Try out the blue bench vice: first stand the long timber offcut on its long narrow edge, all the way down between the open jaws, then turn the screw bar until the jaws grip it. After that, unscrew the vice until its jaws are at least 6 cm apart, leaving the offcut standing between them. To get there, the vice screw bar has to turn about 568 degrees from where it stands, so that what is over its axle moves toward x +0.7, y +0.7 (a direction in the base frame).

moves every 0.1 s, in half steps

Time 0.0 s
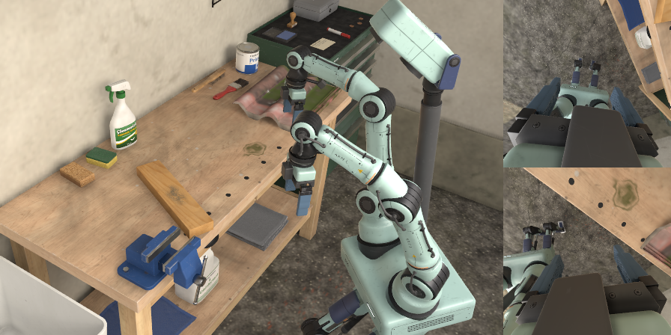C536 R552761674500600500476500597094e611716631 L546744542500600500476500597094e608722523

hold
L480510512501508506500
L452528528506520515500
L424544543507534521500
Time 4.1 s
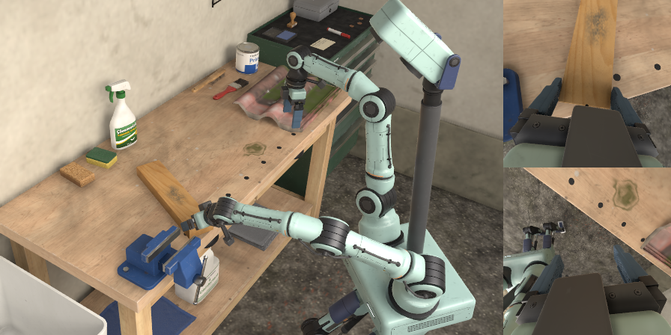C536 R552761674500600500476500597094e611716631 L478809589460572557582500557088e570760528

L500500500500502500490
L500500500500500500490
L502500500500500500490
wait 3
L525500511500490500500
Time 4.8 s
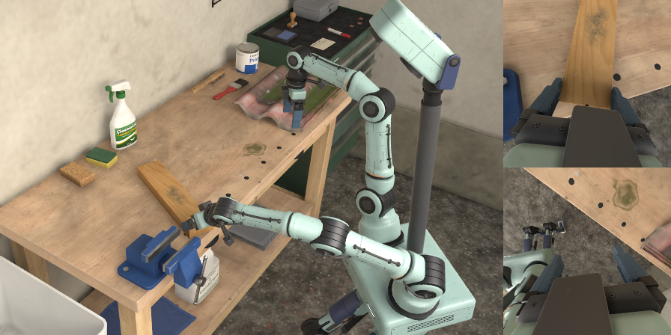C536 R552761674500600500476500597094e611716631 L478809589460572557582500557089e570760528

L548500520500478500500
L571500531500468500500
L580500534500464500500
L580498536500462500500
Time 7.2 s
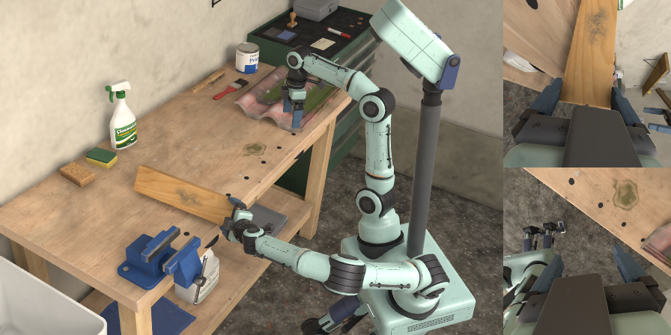C536 R552761674500600500476500597094e611716631 L501803595466532589519410540089e577763497

L489504476545498479500
L489506478545498479500
L489508478545498479500
L491510479543498479500
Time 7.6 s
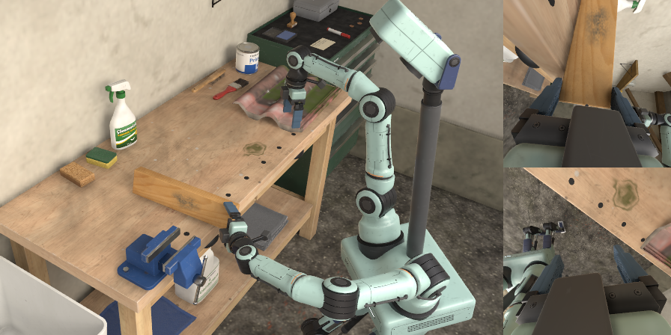C536 R552761674500600500476500597094e611716631 L500804592469513594507402516089e575778491

L490510481541498481500
L492508485530498488500
hold
L497502494506498499500
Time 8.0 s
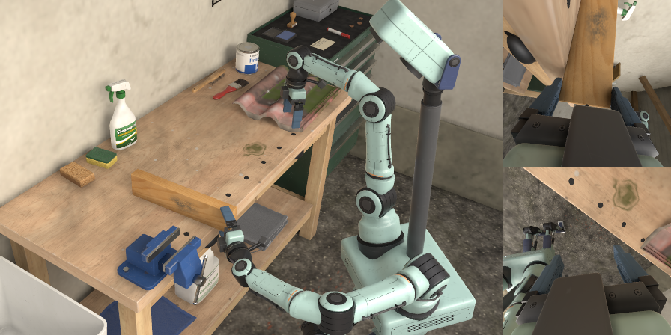C536 R552761674500600500476500597094e611716631 L499805590469500595500400500089e574789488

hold
L498500498
hold
L500500498500498502510
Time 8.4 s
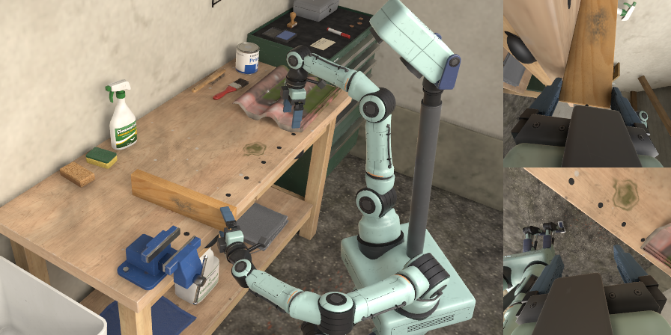C536 R552761674500600500476500597094e611716631 L499805590469500595499400500091e574790488

hold
R495500495500502502500 L502500496
R467504470501506508500 L508502481
R435508440502514516500 L515500458
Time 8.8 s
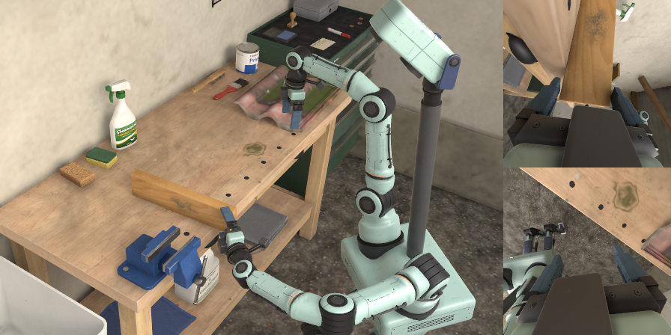C536 R549761673498600500477500597094e611716631 L499806588468500595500400500094e575790487

R408510414503518523500 L524496436500498500500
R395512402503522527500 L532490423500496500500
R391512400503522529500 L543478415500492500500
R391512400501522528500 L554466408500488500500
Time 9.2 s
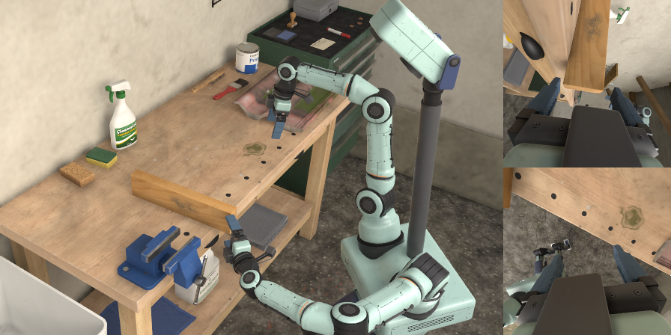C536 R534763658485599503489495599094e611716629 L504804576466500594500400500094e581788479

R390512398501522528500 L557460400500482500500
R390510398503522529500 L551460393500478500500
R390510398503522529500 L536468386500470500500
R391510400503522529500 L521478380500464500500
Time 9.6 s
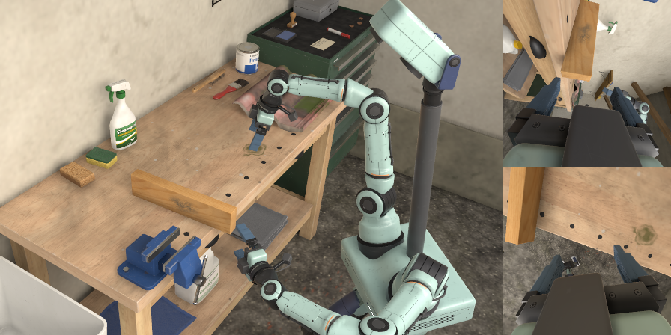C536 R517765643471596507501493600094e608717629 L512798560454500589500400500094e596784465

R391510400501522528500 L507486374500456500500
R391510400501522528500 L498492371500452500500
R391510400503522529500 L492496368500450500500
R389510400502524531500 L488498366500450500500
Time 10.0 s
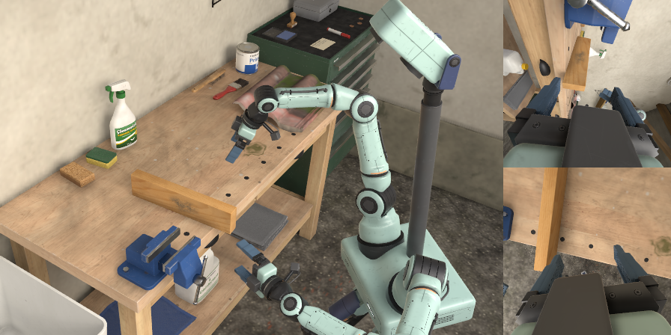C536 R500767628459591513514492599094e599720634 L511796540433500574500400500094e611788456

R391510402502524531500 L489498364500450500500
R393512406500524530500e382566522 L490498368500452500500
R400520415502522531500 L494498403500464500500
R406530426503522529500
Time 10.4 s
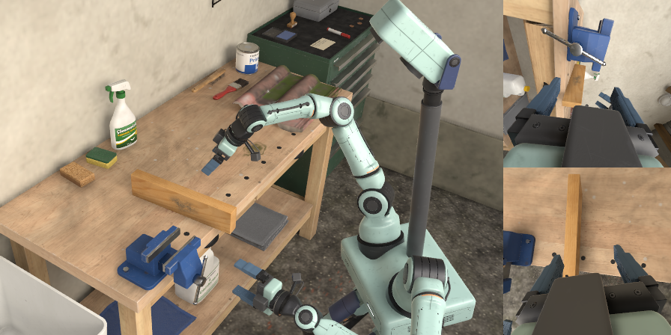C536 R484769613448583519527495596094e581729638 L510796521418500557500400500094e623796452

R417544441503522529500 L499500478
R425558458503522529500
R436574476503520527500
R449582490503518525500
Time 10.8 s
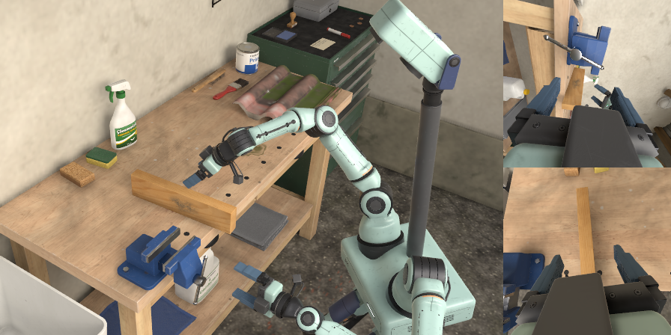C536 R472778607440575527539498592094e570737634 L510796519416500555500400500094e625798451

R468566498502512518500
R484540502
R494516501
hold
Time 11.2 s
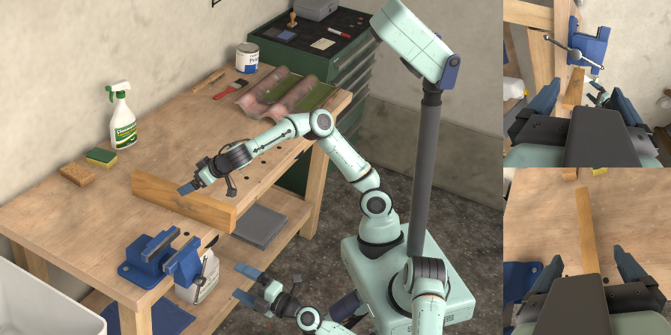C536 R469785607436571530543500590094e567739634 L510796520416500555500400500094e625798451

hold
hold
R493520505500502500484
R487540508500504500467
R480558512e475528505
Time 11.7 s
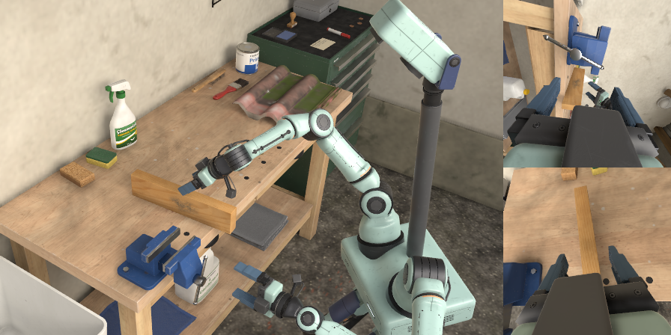C536 R469786607436571530543500590076e566740634 L510796520416500555500400500094e625798451

R478562511
R483548510500502500500
R489530507
R493514505
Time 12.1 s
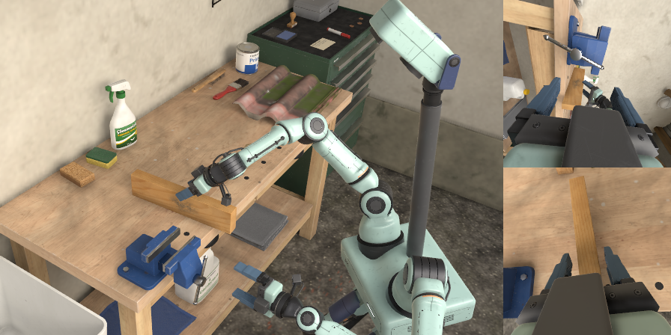C536 R466795609437571532544500590061e563744634 L510796520416500555500400500094e625798451

hold
hold
R500502500500500500460
R500502500500500500460
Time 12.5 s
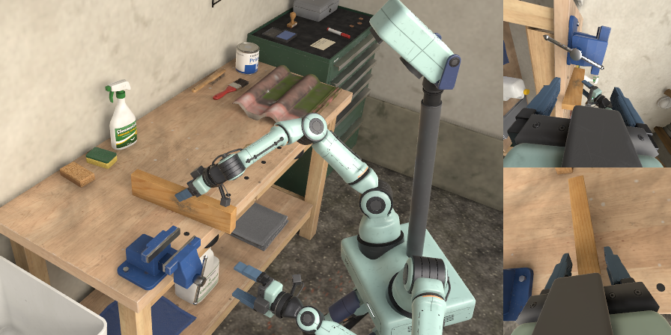C536 R465796609437571532545500589049e563744634 L510796520416500555500400500094e625798451

R500500498500500500460
R500500500500500500490
R500500500500500500490
R500500500498500500490
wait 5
R500480496500498500500
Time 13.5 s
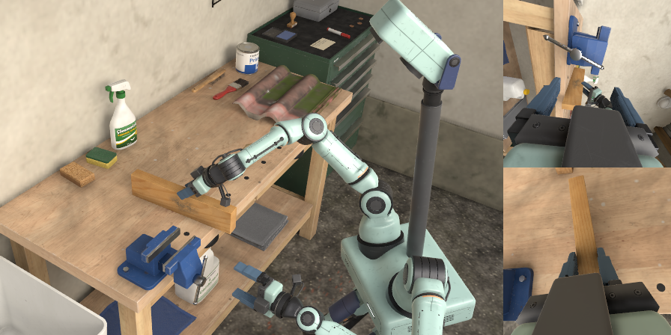C536 R465796609437570532545500589038e563744634 L510796520416500555500400500094e625798451

R501458492500496500500
R502436482500488500500
R503424472500480502500
R507420459502468502500
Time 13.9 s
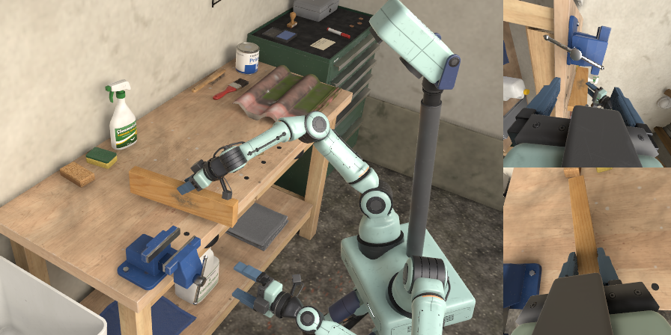C536 R466788607435571527538500592038e564742634 L510796520416500555500400500094e625798451

R506424448502460502500
R507424440502454502500
R508426436500452502500e517486510
R510426433500450502500
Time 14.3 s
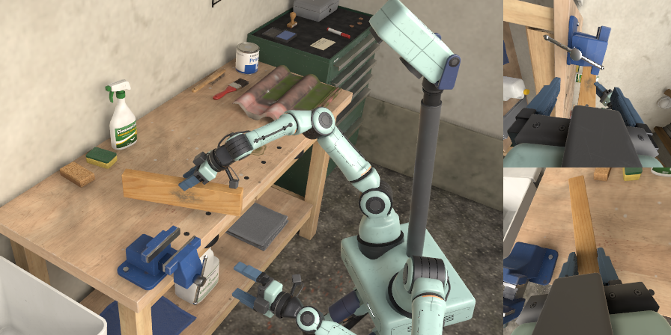C536 R466778599431571513518500598038e568739635 L510796520416500555500400500094e625798451

R510428433500450502500
R510432433502450502500
R510436433500450504500
R512444433500450502500
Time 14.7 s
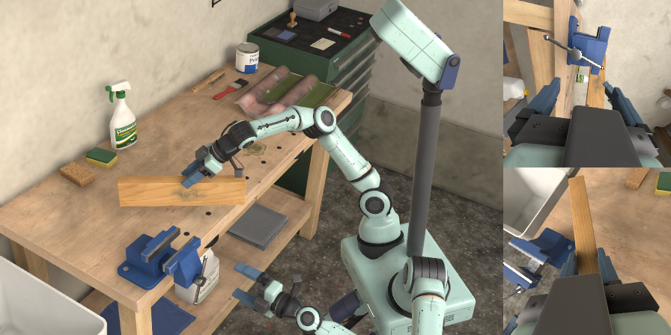C536 R468767587430571491487500599038e569738636 L510796520416500555500400500094e625798451

R512452433500450502500
R514462433500450502500
R514470433500450502500
R514480435500450502500
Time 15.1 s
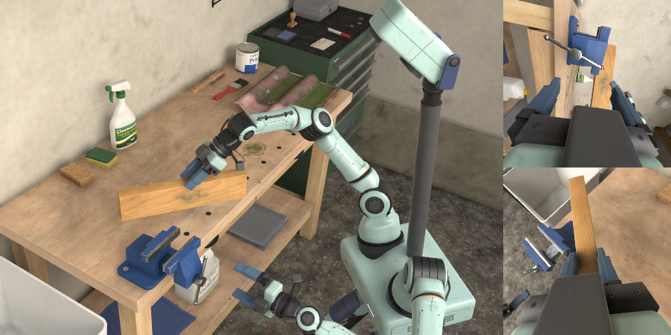C536 R470761577436571472461500592038e567740636 L510796520416500555500400500094e625798451

R514488435500450502500
R514494435500450502500
R516496433500450502500e463538487
R518496434500450502500e462540481
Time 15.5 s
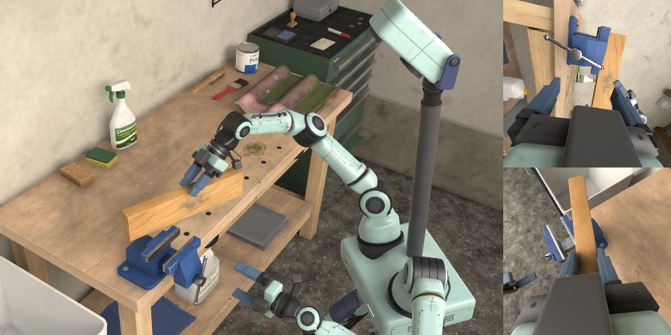C536 R472761567445571456437500578038e562745634 L510796520416500555500400500094e625798451

R518496436498450502500e461540471
R516496437498450502500e464538461
R518496440498452502500e465534453
R514496455500466502500e477522461
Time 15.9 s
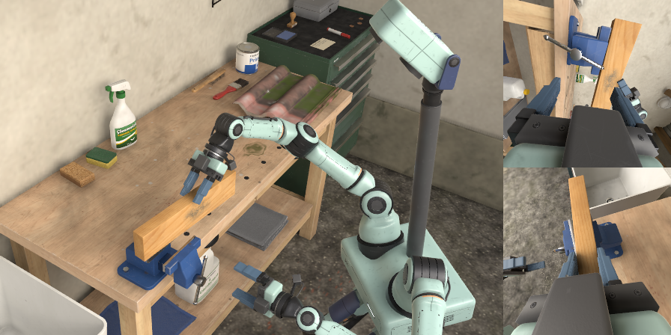C536 R475760558457571444420500561038e556751629 L510796520416500555500400500094e625798451

R507498475500480502500e487512476
R503498490e495504491
Re498500498
hold
R502496500498500500500
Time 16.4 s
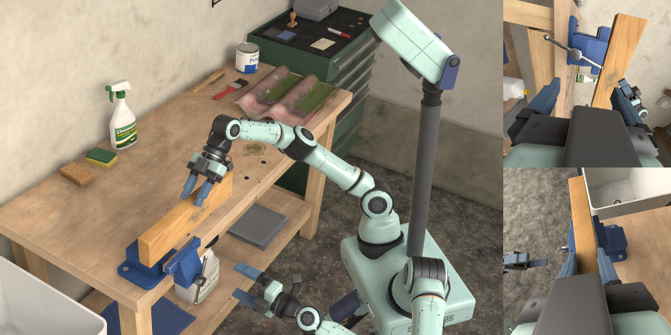C536 R475761555462571441415499553038e554753625 L510796520416500555500400500094e625798451

hold
hold
R495512489
R489528478
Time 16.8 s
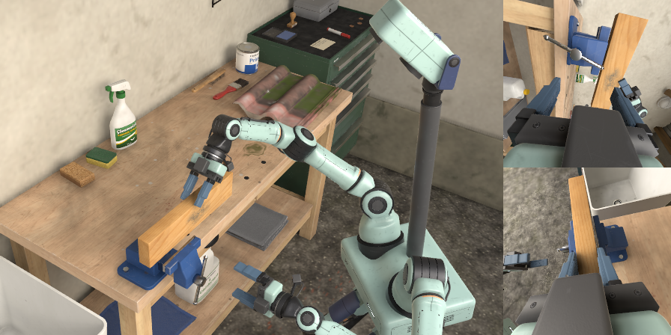C536 R475761554462571440415500553038e554753626 L510796520416500555500400500094e625798451

R482542468
R478544463
R474544463
R473544460
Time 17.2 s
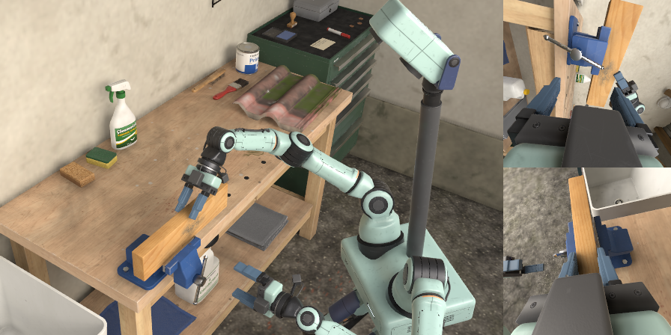C536 R472769549462571440415500553038e552756622 L510796520416500555500400500094e625798451

R473542458
R473544458
R475540461
R476538465
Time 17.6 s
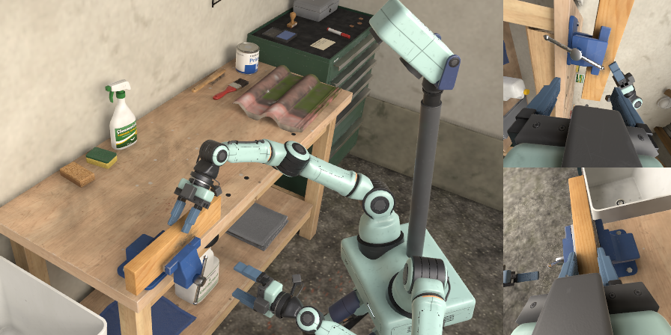C536 R467776542462571440415500553038e549761615 L510796520416500555500400500094e625798451

R483532474
R488526482
R495516491
hold
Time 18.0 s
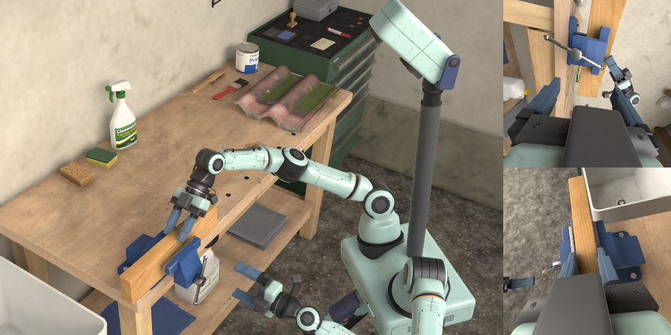C536 R465780539462571440415500553038e548763611 L510796520416500555500400500094e625798451

hold
R500500500500498500500
hold
hold
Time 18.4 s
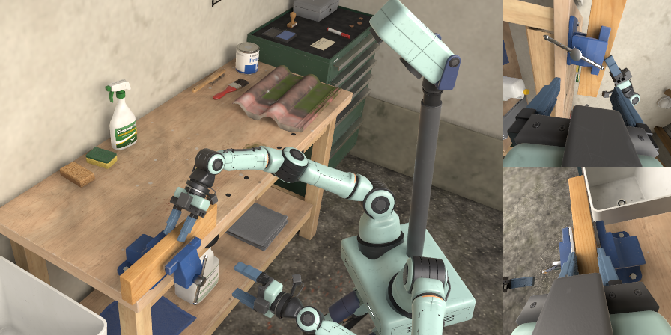C536 R465780539463571440415500553038e548764611 L510796520416500555500400500094e625798451

hold
R500504500500500500528
hold
R500504500
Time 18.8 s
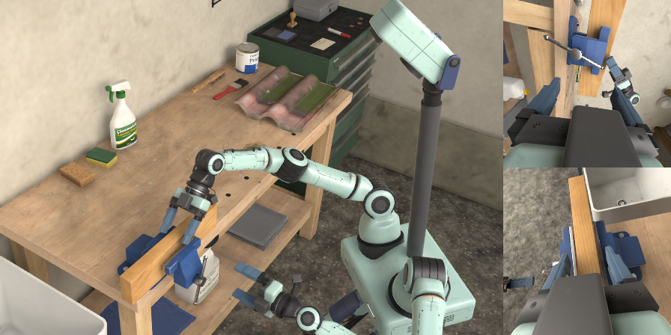C536 R465780539463571440415500553066e548764611 L510796520416500555500400500094e625798451

hold
R500498500 L498500502500498500481
R505478507 L491500507
R512456516500500500503 L482502516500498500477
